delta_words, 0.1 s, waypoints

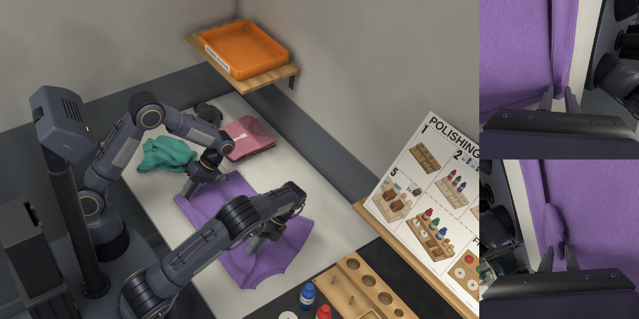R 78 1370 940, -51 79 -34, 66 61 44, 22. L -143 1374 1168, -54 76 -36, -64 -64 -42, 22. Base. Camera 1404, 2 72 70, 100 -3 0

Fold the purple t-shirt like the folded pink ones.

R right 1 up 1 tipaway 0 open 3 L right 1 up 1 tipaway 0 open 3 B500500500
